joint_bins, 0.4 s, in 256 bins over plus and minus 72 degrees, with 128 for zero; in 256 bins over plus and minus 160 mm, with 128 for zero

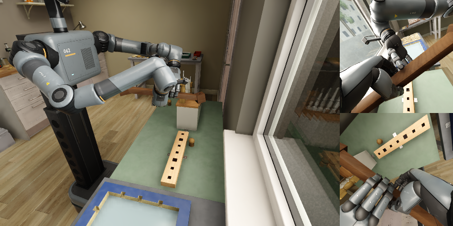R joints 56 28 -32 75 100 -103 118, 564 15 368, -48 86 -13, -8 -19 -98, 38, tips 17 19 124, 26 74 125, 6 73 125, -15 72 121. L joints 56 54 -48 101 96 -57 -8, 588 46 358, -14 -22 -97, -49 86 -12, 32, tips 17 -22 123, 26 -70 124, 6 -70 124, -15 -69 121. Torso joints 755. Base. Camera 872 -682 703, -30 81 -50, 94 34 -2

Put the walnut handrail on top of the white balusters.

134 134 124 117 135 126 119 161 128 123 128 128 133 128 128 133 128 127 136 128 128 128 128 128 128 128 128 44 128 128 128 128 128 128 128 128 128 128 128 128 129 128 128 128
